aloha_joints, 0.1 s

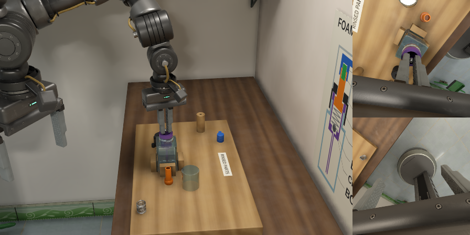R joints 149 25 -122 136 -50 34 -137, 360 -180 343, 0 0 -100, -42 -91 0, 110. L joints 112 30 -123 105 -64 12 98, 522 247 161, 0 1 -100, -90 -43 0, 9. Torso joints 703. Base. Camera 682 -754 738, -11 87 -47, 99 11 -3
[1.947, 0.516, -2.154, 1.833, -1.118, 0.214, 1.717, 0.08, 2.598, 0.432, -2.135, 2.368, -0.866, 0.596, -2.392, 1.00, 0.703, 0.000, 0.000, 0.000]

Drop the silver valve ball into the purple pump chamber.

[1.946, 0.521, -2.153, 1.831, -1.113, 0.217, 1.703, 0.15, 2.598, 0.432, -2.136, 2.367, -0.866, 0.596, -2.392, 1.00, 0.703, 0.000, 0.000, 0.000]
